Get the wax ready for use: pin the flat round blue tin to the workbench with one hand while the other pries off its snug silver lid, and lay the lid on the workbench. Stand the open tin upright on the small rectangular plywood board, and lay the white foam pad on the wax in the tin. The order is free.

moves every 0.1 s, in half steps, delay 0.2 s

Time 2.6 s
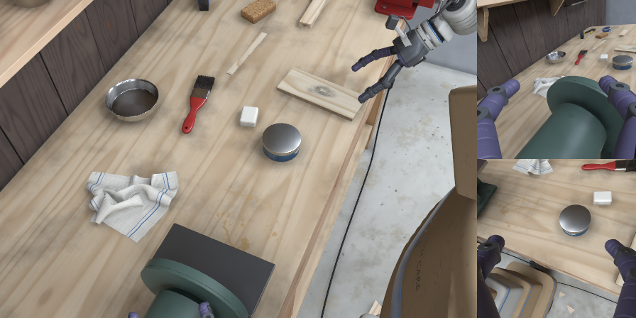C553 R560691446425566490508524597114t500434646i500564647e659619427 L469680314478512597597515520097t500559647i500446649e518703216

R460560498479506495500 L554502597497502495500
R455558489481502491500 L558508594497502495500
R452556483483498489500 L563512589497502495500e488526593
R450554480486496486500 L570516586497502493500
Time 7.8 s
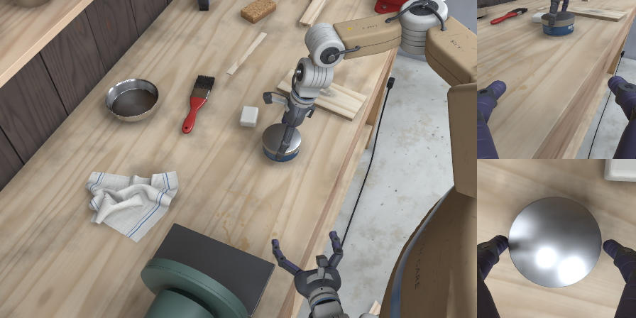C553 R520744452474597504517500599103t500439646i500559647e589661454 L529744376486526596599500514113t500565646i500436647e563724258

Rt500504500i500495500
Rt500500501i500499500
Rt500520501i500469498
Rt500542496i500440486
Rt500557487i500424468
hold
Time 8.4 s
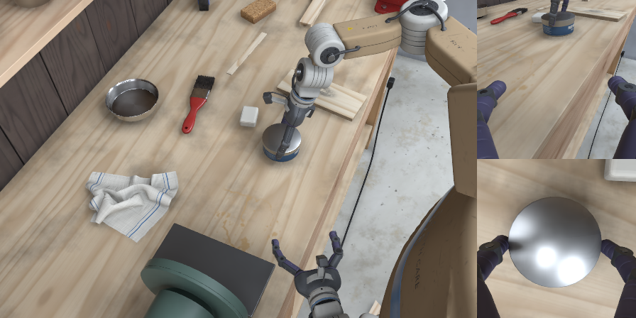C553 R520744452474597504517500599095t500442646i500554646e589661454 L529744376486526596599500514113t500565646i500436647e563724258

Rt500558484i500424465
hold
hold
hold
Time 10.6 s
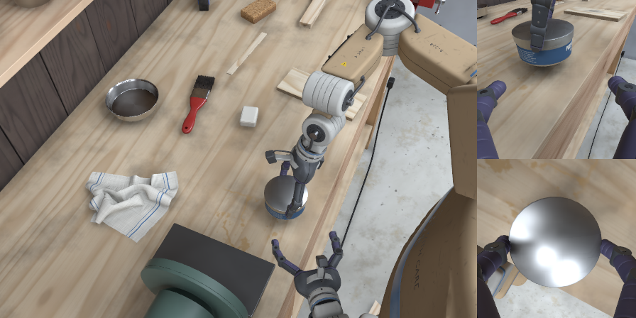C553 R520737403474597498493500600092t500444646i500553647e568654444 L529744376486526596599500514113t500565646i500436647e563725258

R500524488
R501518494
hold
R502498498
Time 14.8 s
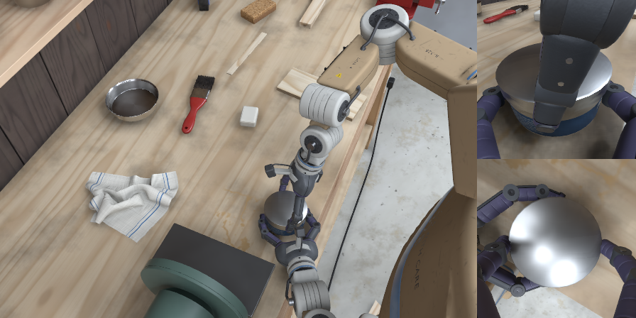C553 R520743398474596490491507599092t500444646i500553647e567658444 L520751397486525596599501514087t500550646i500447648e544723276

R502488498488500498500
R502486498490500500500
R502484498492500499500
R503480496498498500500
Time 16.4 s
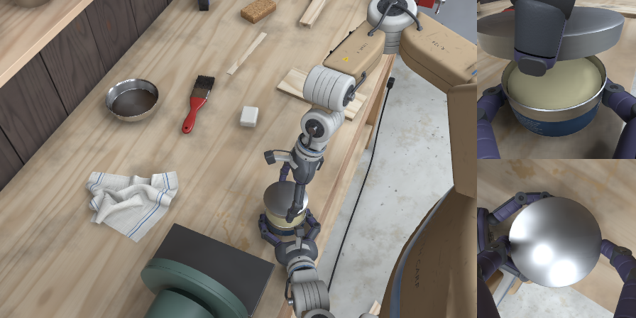C553 R519733400475596490492509599092t500444646i500553646e569653446 L520751396486526596599500514087t500550646i500447648e544723275

R451496569508514501500 Lt500475498i500542494
R446508577508516499500 Lt500501500i500499500
R446520577508518499500 Lt500502500i500498500
R451530571508516501500 Lt500503500i500496500
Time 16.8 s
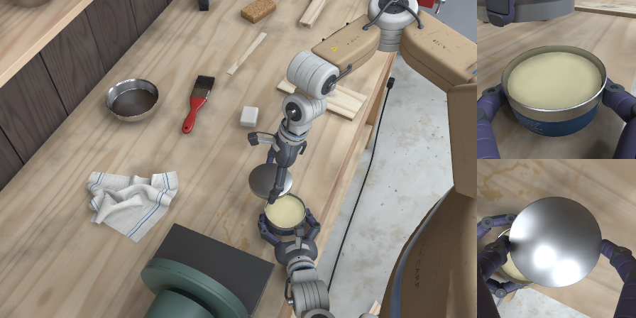C553 R510733413474597495501505600092t500444646i500553646e569651446 L520751396486526596599501514088t500551646i500446648e544723275

R461540557506512501500 Lt500513500i500488500
R474548538 Lt500518499i500484499
R485550520504504503500 Lt500512499i500491499
R493546509 Lt500503500i500500499
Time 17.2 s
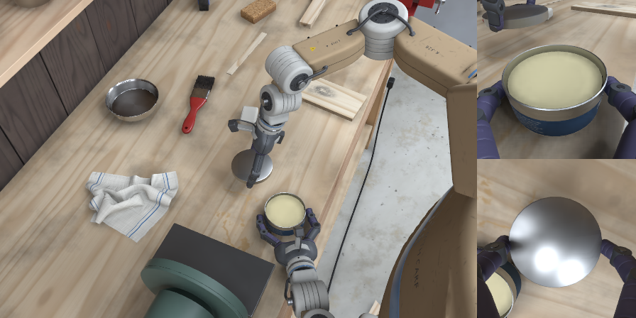C553 R500740427475597501511501599092t500444646i500553646e566654443 L520751396486526596599500514108t500561646i500437648e544723275

R498538502 Lt500498501
R500528498t500556486i500426468
R501514496t500528499i500459494
Rt500499500i500500501
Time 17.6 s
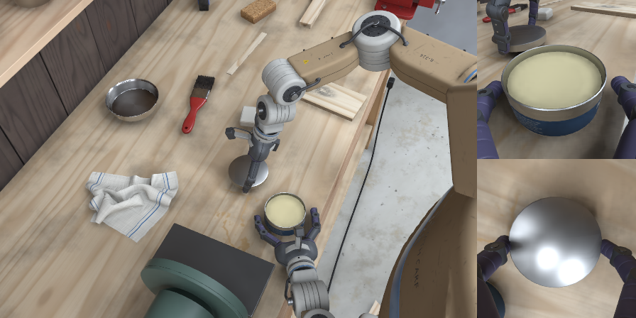C553 R498750429474597503512500599092t500444646i500553646e564660441 L520751396487526596599500514118t500568646i500434647e544723275

Rt500498500i500502500
R502496498t500496500i500504500
Rt500490499i500510500
Rt500489499i500513500
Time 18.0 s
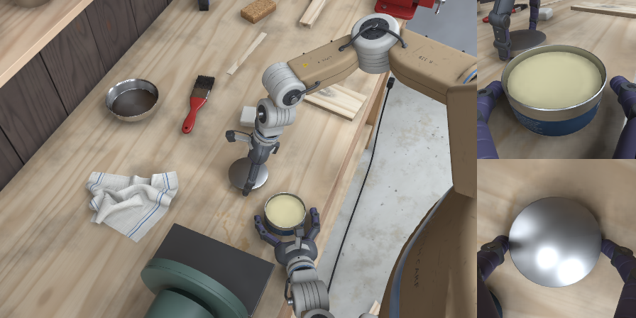C553 R498751429474597503512500599097t500441646i500555647e564661441 L520751396487526596599500514117t500567646i500434647e544723275

Rt500495500i500507500
Rt500500501
Rt500503501
Ri500499500
hold
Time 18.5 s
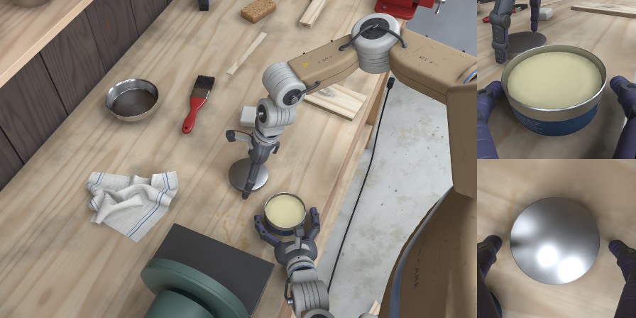C553 R498751429474597503512500599117t500433646i500566647e564661441 L520751396487526596599500514117t500567646i500434647e544723275

hold
R502476498 L505492483
R502452500 L507486465t500506500i500493500
R502434512 L514480448t500507500i500492500
R505430531500502502500t500505500i500495500 L519476440
R508440564501504504500t500511500i500489500 L528470436e516508436
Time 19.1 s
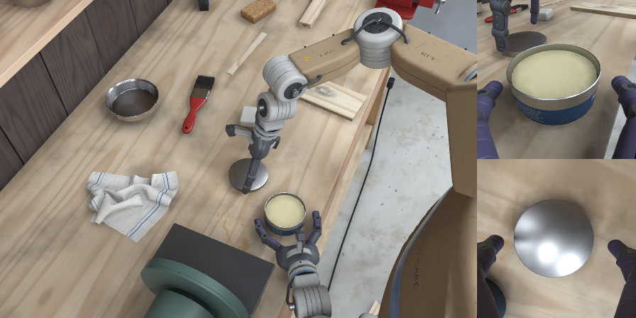C553 R498745430474596503512500599115t500434646i500566647e564659442 L521750392487526596599500514126t500571646i500429647e545724272

R508458592501504504500t500510500i500489500 L536466435
R510476607501502504500t500508500i500489500 L541466442
R509484611501502506500t500505500i500496500 L538466449
R511490601501504506500t500505500i500496500e517490509 L535472459
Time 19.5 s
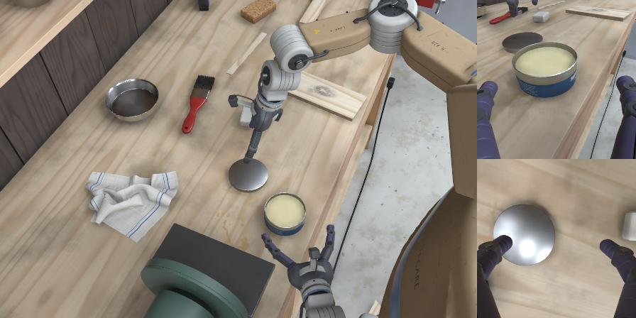C553 R499735445471596504514500599094t500444646i500555647e570653446 L527744379487527595599500514126t500575646i500426647e549725259

R510490593t500500501i500491500e502480502 L532476464
R506488578501502504500t500518500i500464495e494482497 L519484479
R506488566503502505500t500504500i500492500
R506490555t500498499i500511500
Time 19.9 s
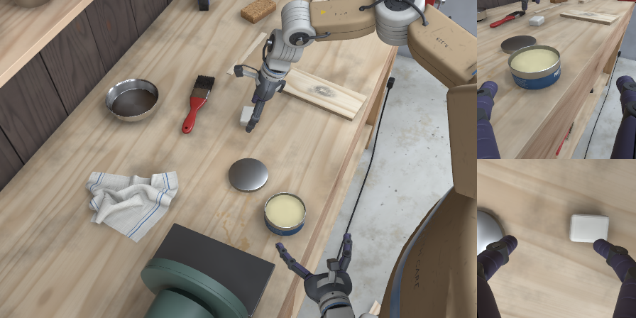C553 R501733466468595504516501599080t500449647i500546647e574650448 L534739371487527595599500514126t500575646i500426647e555725249

R506496543502502502500
R503496523
R503494507
hold
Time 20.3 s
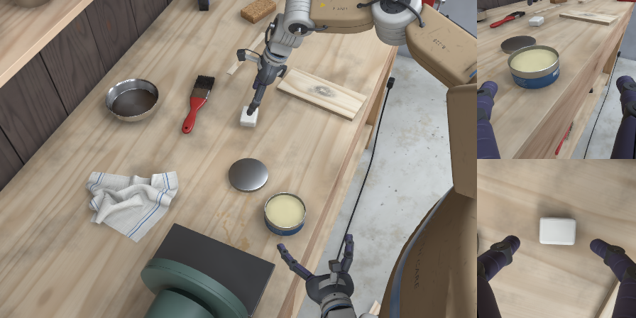C553 R502732477466594505517500599079t500451646i500547647e572649448 L534739371487526596599500514126t500574646i500426647e556725248

R503496496
R501500496
R499516496
R497532495
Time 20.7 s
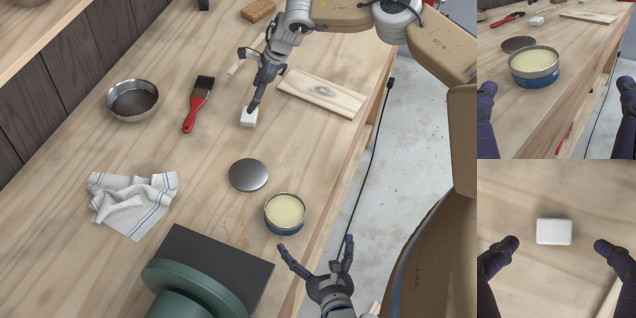C553 R502732478466594506517500599082t500451646i500549647e572649448 L534739371487526596599500514126t500574646i500426647e556725248

R494546497
R494550497
R492546497
R494538497500502500500
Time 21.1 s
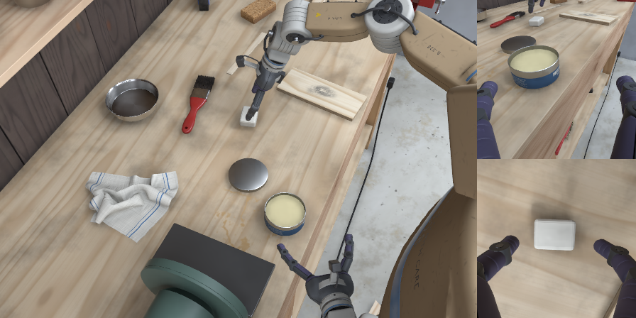C553 R501740478466594506517500599082t500450646i500549647e570653446 L534739371487526596599500514126t500574646i500426647e556725249

R498528498
R498518498
R500508498
hold
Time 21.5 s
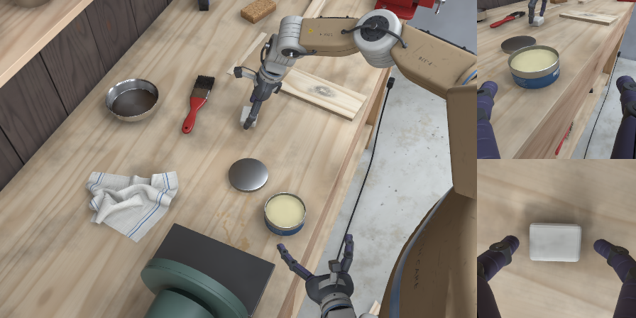C553 R500748478467594506518501598082t500450646i500549647e566660443 L534739371487526596599500514126t500574646i500426647e556725249

hold
Rt500507500i500494500
Rt500513500i500488500
Ri500488500
Rt500508500i500488500
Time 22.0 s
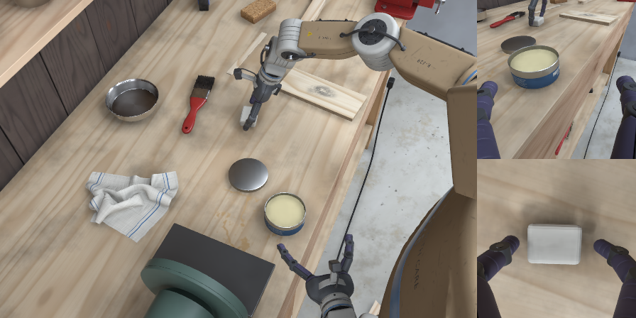C553 R499749478467594506518500598080t500452646i500548647e565661442 L534739371487526596599500514126t500574646i500426647e556725249

Rt500510500i500488500
Rt500502500i500496500
Rt500503499i500496499
Rt500504499i500496499
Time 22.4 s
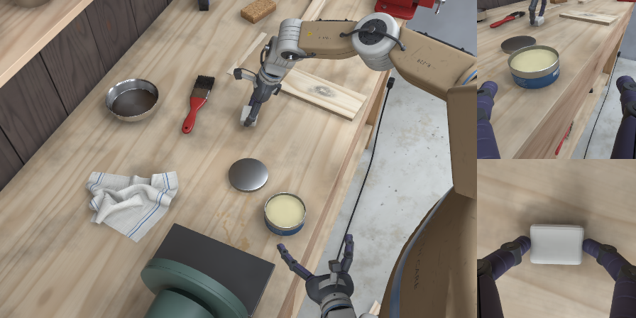C553 R499749478467594506518500598052t500465647i500534647e565661442 L534739371487526596599500514126t500574646i500426647e556725249

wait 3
R503478496
R503458496
R503438494
R506426487
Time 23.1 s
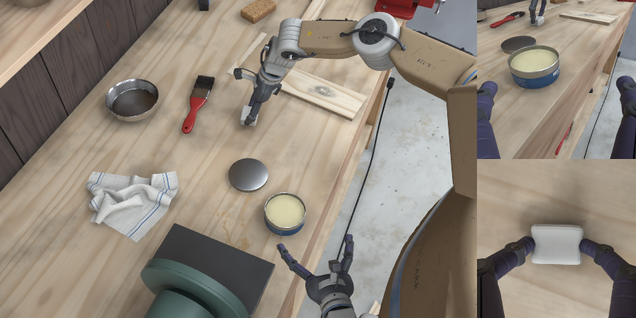C553 R499748478467594506518500598047t500469646i500532646e565660443 L534739371487526596599500514126t500574646i500426647e556725249

R512424463500502500500
R518430436
R524456411500504500500i500496500
R528480395
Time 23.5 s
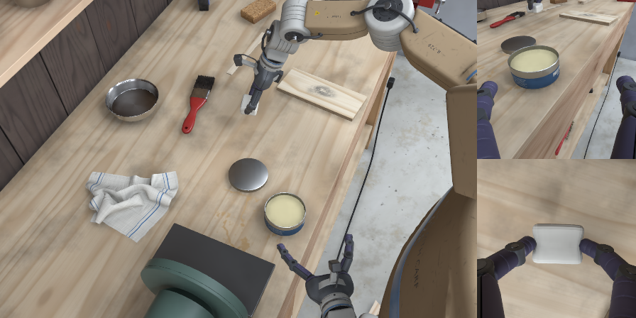C553 R500734475466594506519500598046t500469646i500532646e571650447 L534739371487526596599500514126t500574646i500426647e556725248

R530494385
R528498385498502498500
R530500383498504498500t500503500e496490497
R530500383498504500500
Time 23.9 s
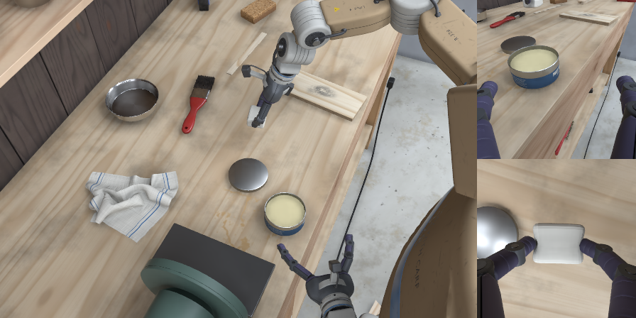C553 R505729456466594508521500598045t500469646i500531647e580645451 L534739371487526596599500514126t500574646i500426647e556725248

R529500387
R529500387498504500500i500496499
R527500391
R527500393500502498500
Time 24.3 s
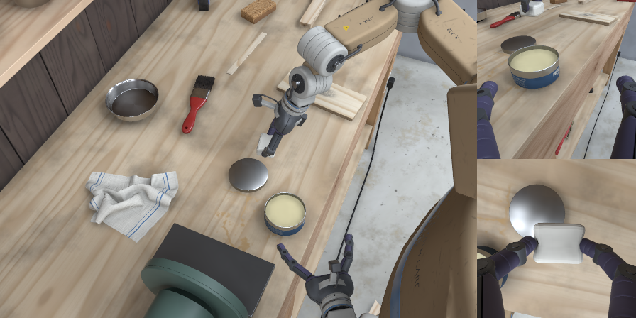C553 R511729432466594508523500597044t500470646i500531647e579644450 L534739371487526596599500514126t500574646i500426647e556725249

R525500405t500503499
R523502415
R519506428
R517512442
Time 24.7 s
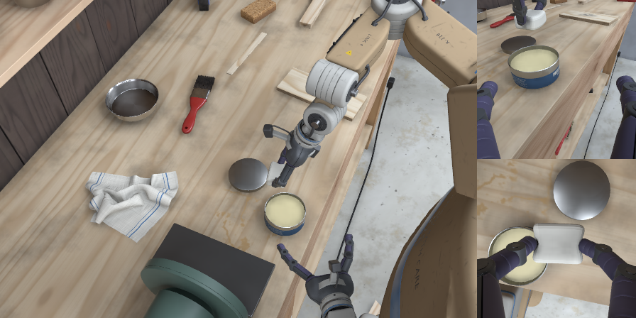C553 R516730413466594509525500597044t500470646i500530646e568643444 L534739371487526596599500514126t500574646i500426647e556725249

R510518459
R508522475
R504516486
hold
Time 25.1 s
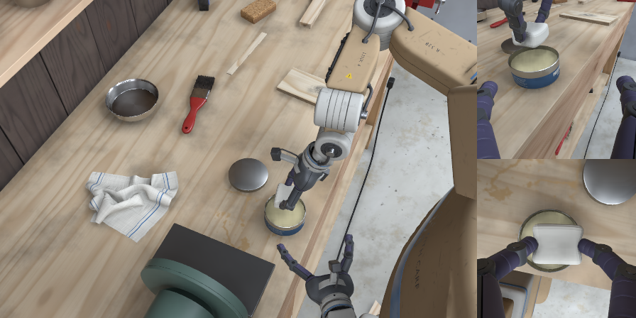C553 R519733399467594509525500597043t500471646i500530646e559644437 L534739371487526596599500514126t500574646i500426647e556725249

hold
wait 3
R502498500
hold
hold
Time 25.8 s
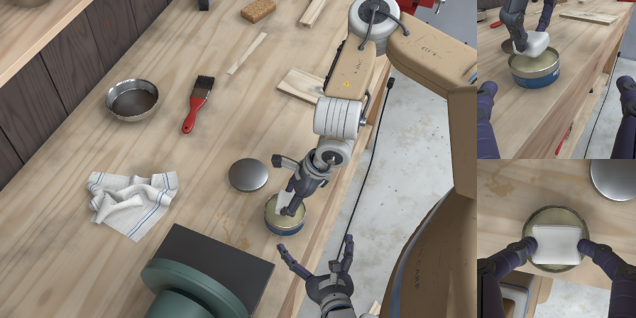C553 R520735398467594508525500597043t500471646i500530646e558646436 L534739371487526596599500514126t500574646i500426647e556725249

hold
R500508498
R500518498e496508497
R500522498e494514497
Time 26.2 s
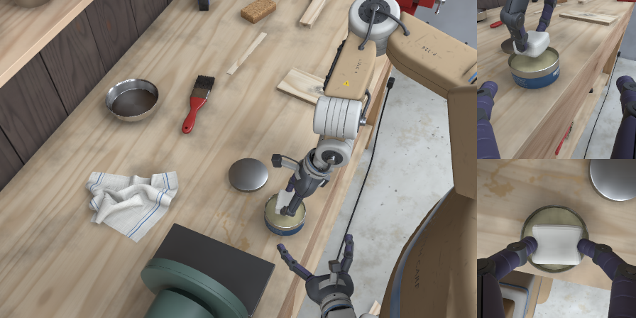C553 R520735398467594508525500597043t500471646i500530646e558646436 L534739371487526596599500514126t500574646i500426647e556725249

R500516498t500501500i500497500
R502510498t500498500i500501500
Rt500492500i500507500
Rt500488500i500511500
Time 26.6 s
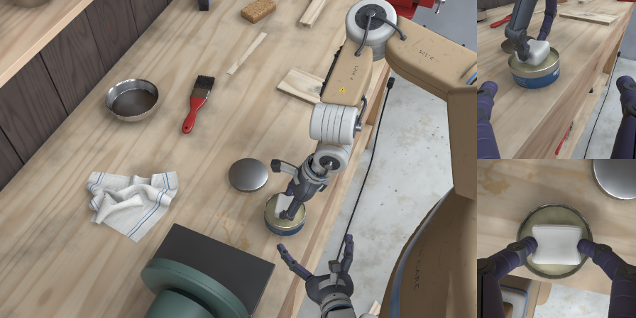C553 R520740398467594509525500597043t500470646i500530646e558649436 L534739371487526596599500514126t500574646i500426647e556725249

Rt500489500i500510500
Rt500494500
hold
Ri500501500
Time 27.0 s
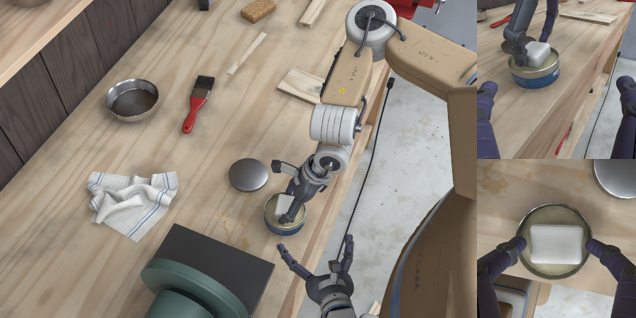C553 R520740398467594509525500597066t500458646i500541647e558649436 L534739371487526596599500514126t500574646i500426647e556725249

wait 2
R500492498
R500486498t500494500i500506500
R502482498t500482500i500518500
R502480498t500478500i500522500
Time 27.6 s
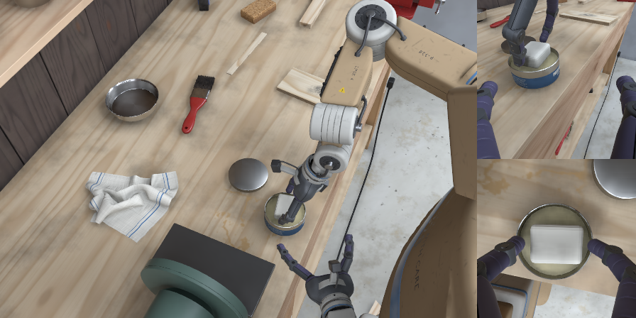C553 R520739398467594508525500597069t500457646i500543646e558649436 L534739371487526596599500514126t500574646i500426647e556725249

R500480498
R500486498
R503498496
R503510496
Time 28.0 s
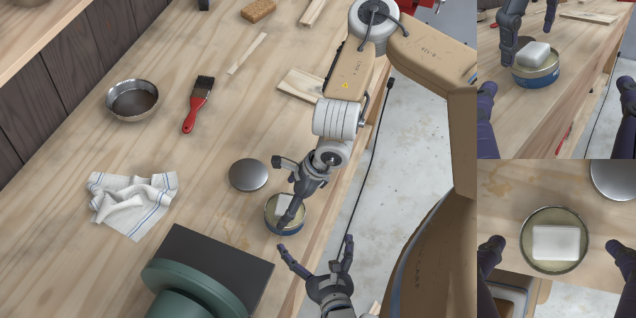C553 R520736398467594509525500597113t500435646i500564647e558647436 L534739371487526596599500514126t500574646i500426647e556725249

R500524498
R500530498
R502532498
R502528498
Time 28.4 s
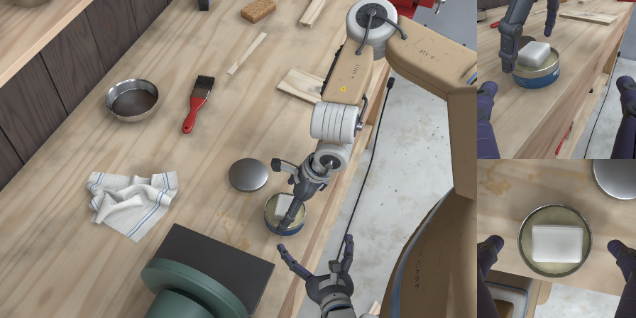C553 R519740398467594509525500597115t500434646i500565647e558648436 L534739371487526596599500514126t500574646i500426647e556725249

R502522498
R502516498
hold
R500500498
